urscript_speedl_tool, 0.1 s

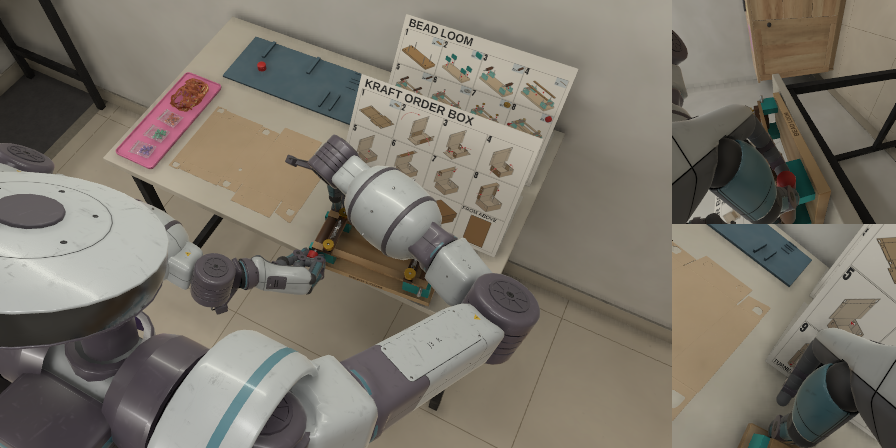R -40 1228 818, -10 97 -23, 42 25 87, 9, tips 20 33 155, 24 70 155, 9 55 93. L -109 1207 667, 38 48 79, -90 1 43, 6, tips 23 -40 153, 24 -75 154, 9 -56 79. Base. Camera 2068, -4 85 53, 100 5 0

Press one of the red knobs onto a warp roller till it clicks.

speedl(in_tool([-0.005, 0.005, -0.006, 0.00, 0.00, 0.00]), a=5) # right
rq_move(247) # right
set_thumb([-0.003, 0.026, -0.002]) # right
set_index([0.000, 0.000, 0.000]) # right
set_middle([0.000, 0.000, 0.000]) # right
speedl(in_tool([0.000, 0.000, 0.000, 0.00, 0.00, 0.00]), a=5) # left
rq_move(255) # left
set_thumb([0.000, 0.000, 0.000]) # left
set_index([0.000, 0.000, 0.000]) # left
set_middle([0.000, 0.000, 0.000]) # left
set_base([0.000, 0.000, 0.00])
